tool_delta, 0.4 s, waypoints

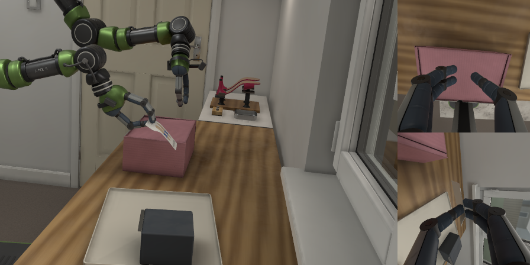R -110 349 1320, 91 42 -5, 42 -91 -2, 0, tips 0 -7 144, 12 6 146, -12 6 146. L -30 338 1573, 10 99 -1, -11 0 -99, 25, tips 0 22 146, 12 -21 147, -12 -20 146. Base. Camera 555, 2 27 96, 100 -9 0

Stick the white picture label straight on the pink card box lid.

R646499487499500501500t500506498i500494497m500494497 L500500500t500500500i500500500m500500500 B500500500
